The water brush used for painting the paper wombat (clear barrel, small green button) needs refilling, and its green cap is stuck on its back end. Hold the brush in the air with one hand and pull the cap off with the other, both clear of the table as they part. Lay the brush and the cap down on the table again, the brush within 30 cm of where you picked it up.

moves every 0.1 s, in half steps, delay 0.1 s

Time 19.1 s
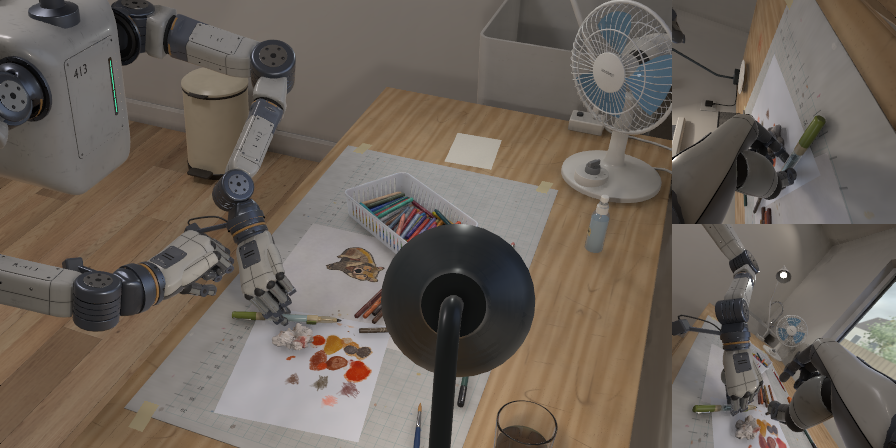C533 R459686503548574547545434560016t515525625i515568625m506544574r490540566l479539559e364659478 L480726527555583496508500600000t515463624i516440625m507456571r490460562l479461557e473652611

Lm500500497r500499497l500500498
hold
L500498500m500500497r500499497l500499498
L500490500
L500480500t502489496i502511496m500500497r500499498l500499498
L500476500t501493498i501507498m500500497
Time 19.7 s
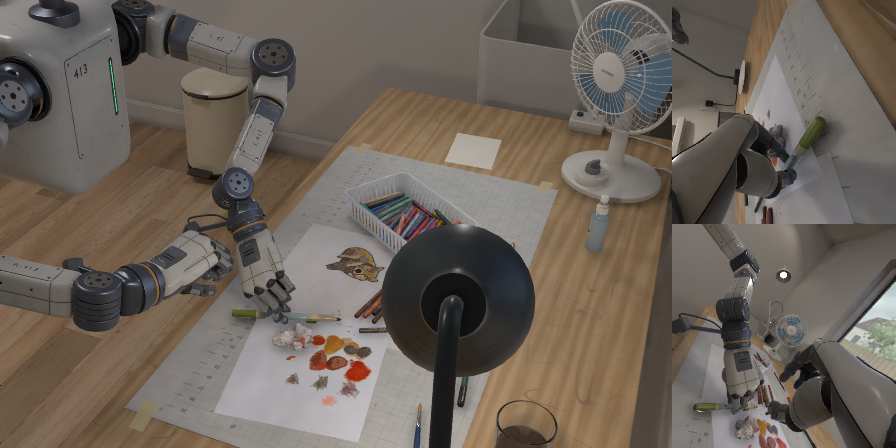C533 R459686503548574547545434560016t515525625i515568625m506544574r490540566l479539559e364659478 L480724527555584496508500600000t514463624i516441625m507455565r490459558l478460553e474652611

L500484500t501494498i501505498m500500499r500499500l500499499
Lm500500501l500499501
Lr500500501l501500501
Lm500500502r500500501
L500498500
L500486500
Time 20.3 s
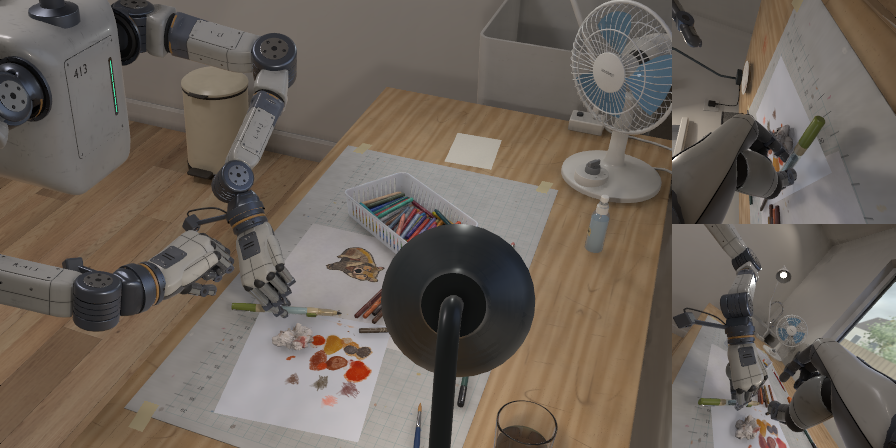C533 R459686503548574547545434560016t515525625i515568625m506544574r490540566l479539559e364659478 L480722527555583496508500600001t515463624i516440625m507455565r490458558l478459553e474649612

R501500502 L501472502497500502500
R504500509 L510464507487502510500
R511502519 L518464514479504515500
R521504535 L520468517474504519500i501507498
R528508549 L521474519473504520500
